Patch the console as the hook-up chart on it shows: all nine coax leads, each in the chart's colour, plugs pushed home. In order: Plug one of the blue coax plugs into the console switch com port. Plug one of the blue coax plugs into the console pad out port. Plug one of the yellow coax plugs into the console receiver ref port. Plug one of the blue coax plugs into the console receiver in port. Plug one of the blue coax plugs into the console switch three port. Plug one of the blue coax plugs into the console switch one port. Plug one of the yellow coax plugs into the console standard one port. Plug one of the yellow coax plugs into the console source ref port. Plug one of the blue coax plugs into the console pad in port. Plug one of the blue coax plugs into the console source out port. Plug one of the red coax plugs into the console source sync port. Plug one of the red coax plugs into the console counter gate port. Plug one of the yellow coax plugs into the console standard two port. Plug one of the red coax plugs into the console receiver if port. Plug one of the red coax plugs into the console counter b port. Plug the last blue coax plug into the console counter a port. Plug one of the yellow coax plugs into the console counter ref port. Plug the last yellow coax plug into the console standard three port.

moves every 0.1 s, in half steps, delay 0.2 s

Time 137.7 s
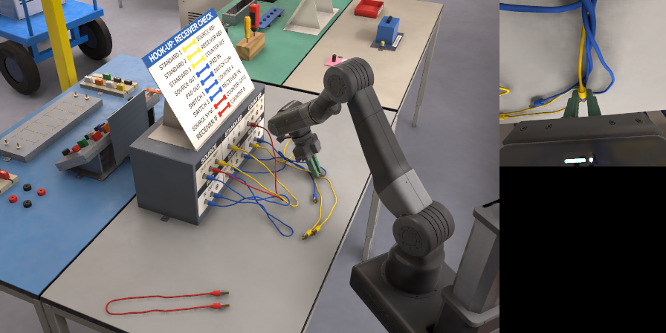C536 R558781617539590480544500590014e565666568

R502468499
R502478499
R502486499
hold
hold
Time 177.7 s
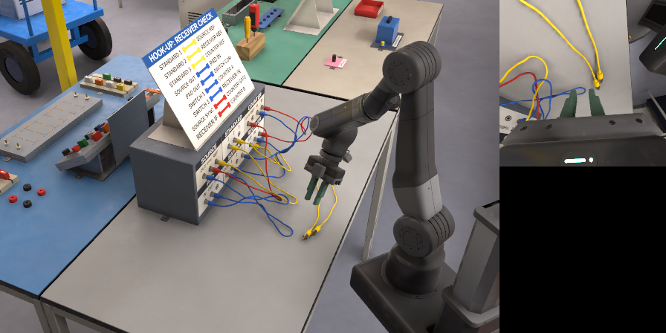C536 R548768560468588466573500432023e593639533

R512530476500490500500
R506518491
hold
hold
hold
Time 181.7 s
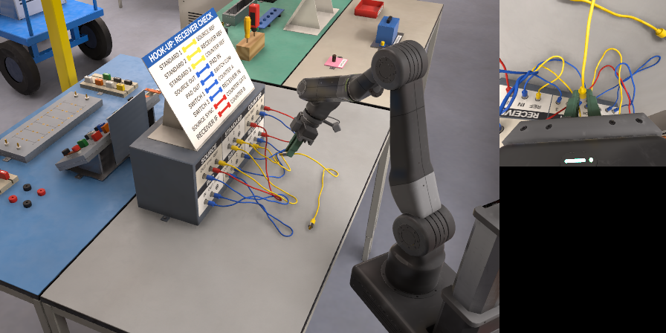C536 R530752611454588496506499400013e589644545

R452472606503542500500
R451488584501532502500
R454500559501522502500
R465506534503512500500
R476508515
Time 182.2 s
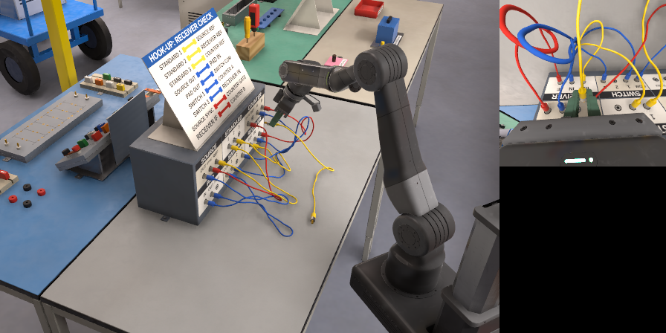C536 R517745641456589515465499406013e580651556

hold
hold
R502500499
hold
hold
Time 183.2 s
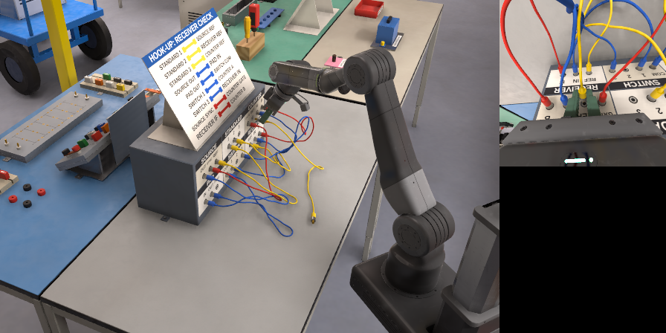C536 R510746646455587519461500408013e576655560

R486498505
R483498508
R479498508
R482498509
hold
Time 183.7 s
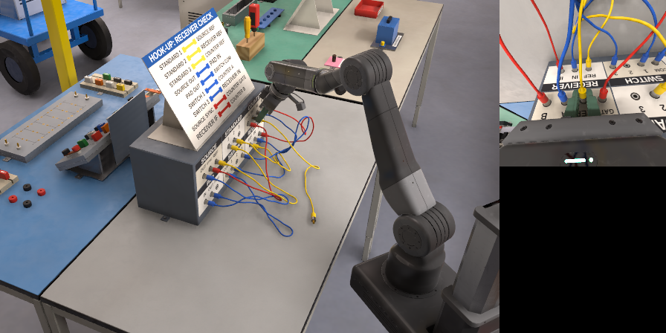C536 R507746648455587519461500408013e573657561

R495500504
R500500500
R502500499502502503500
hold
hold
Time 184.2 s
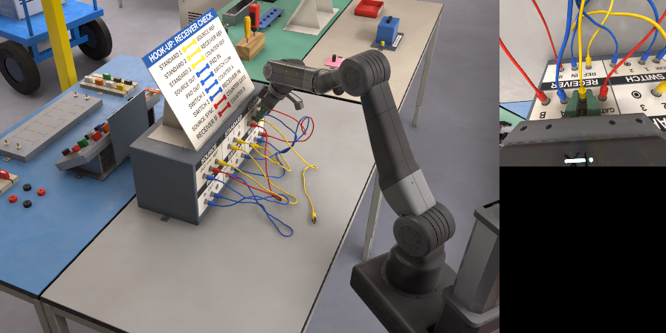C536 R506746648455587519460500408013e573657561

R502498499500500500517
hold
hold
hold
hold
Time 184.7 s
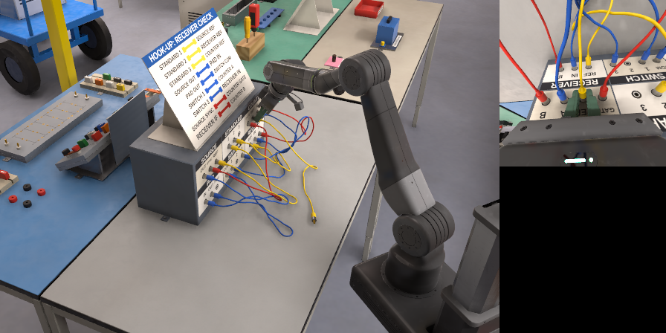C536 R506746648454587519460500408013e573657561

hold
R506490495500498500500
R513476490500496500500
R526466468500482500500
R541468437500460500500
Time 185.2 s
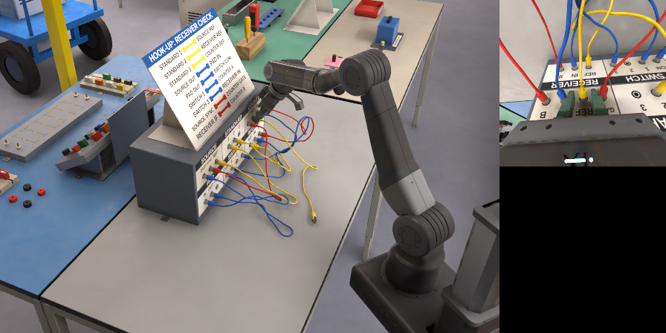C536 R506745648454587519461500408030e574656560

R552484416500442500500
R552504406500432500500
R550518403499428498500
R549524401499426498500
R547526400499426498500
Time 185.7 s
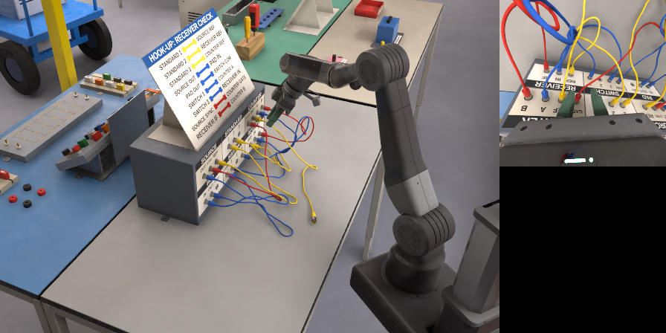C536 R517741631450587501500501400030e583649554

R550526400499426498500
R552528399500424497500
R552530399500424497500
R552528399499424498500
R552528399499424498500
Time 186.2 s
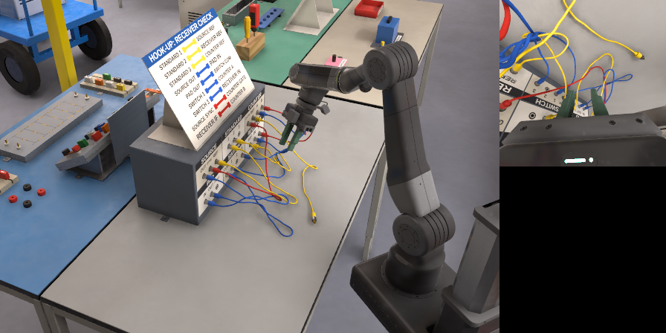C536 R530748604463588469564500423030e586647550

R553530401502426499500
R551532402502428499500
R545534414500436500500
R537538432500448500500
R527536455502464499500
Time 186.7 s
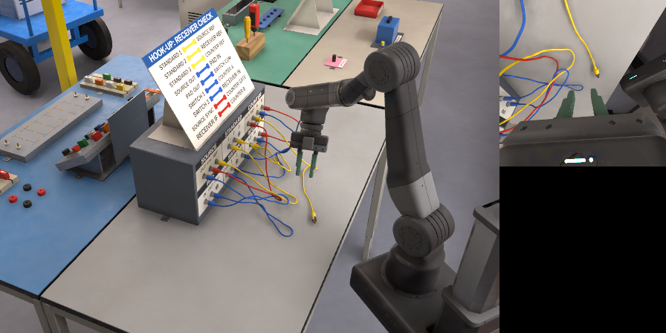C536 R545757575494588453599500488030e584644541

R515530476500482497500
R506520491499494498500
hold
hold
hold
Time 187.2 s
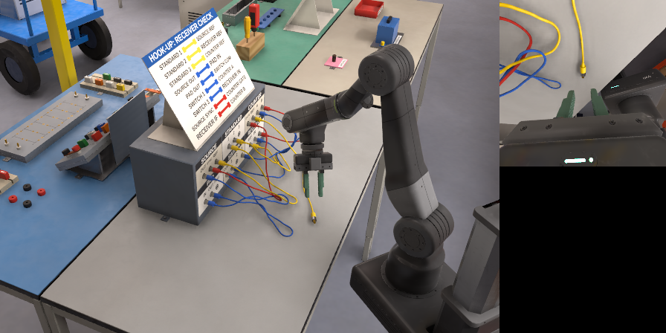C536 R549765567506588453599500511030e581645541

R505516494500508500500
R508536491500514500500
R507558492500512500500
R502570496
R502562499
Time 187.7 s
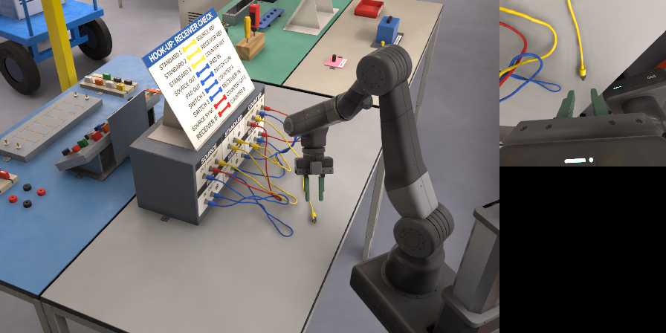C536 R550770566503588453600500505030e578647544

R502544499
R503528498
R502516499501502502470
R502506499
hold
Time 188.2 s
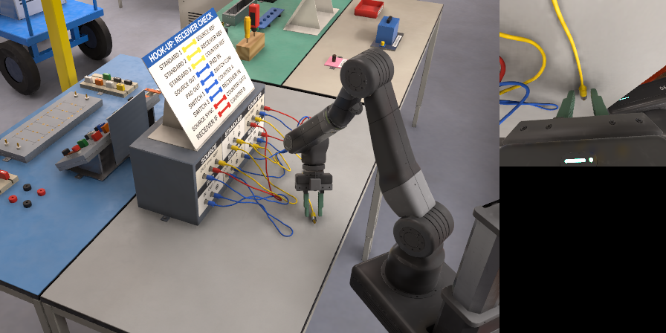C536 R550784565502588453600500504030e572652551

hold
hold
hold
R502496499
R500484500
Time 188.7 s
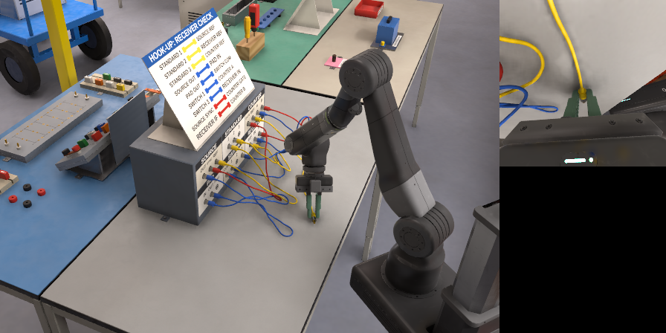C536 R550784565501588453600500503014e572652551

R498468504500504500500
R488444517500520500500
R474428532500538500500
R462432546500552500500
R453444555500564500500
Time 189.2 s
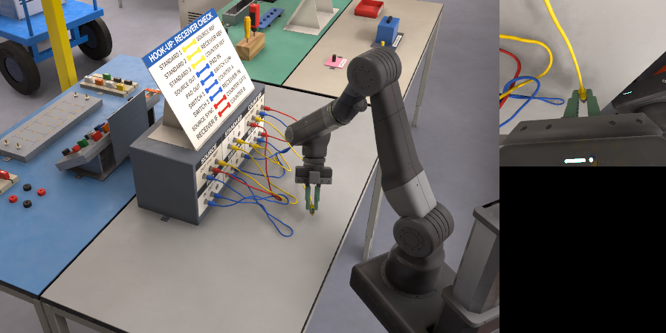C536 R547773569494588454599500488014e579648547

R448454561500568500500
R448458561500568500500
R448460561500570500500
R450460560501570502500
R453460560501568502500
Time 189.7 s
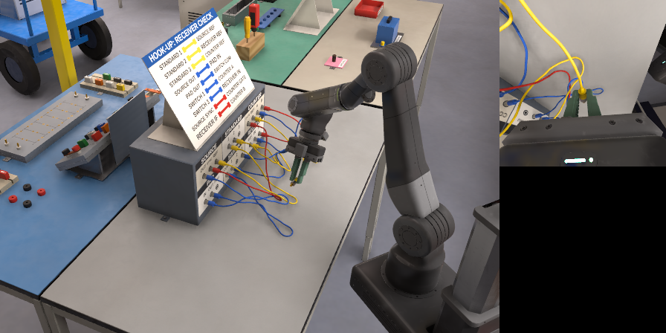C536 R534761584471588463577499436014e584645546

R453460560501568502500
R451462559500568500500
R451464559500566500500
R453466557501564502500
R455468556501564502500
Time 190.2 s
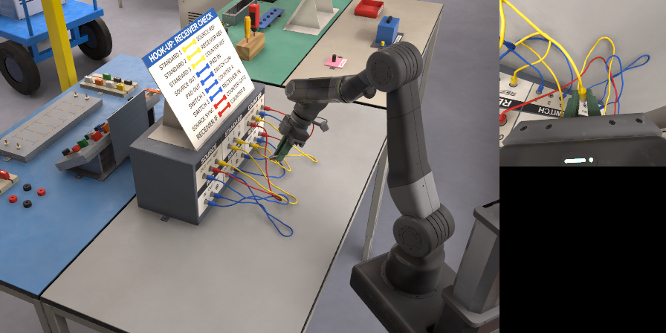C536 R521751601455588489523499403014e586644543

R453472555500558500500
R451482549500552500500
R449494543502540499500
R454504535503528500500
R467508522501514502500
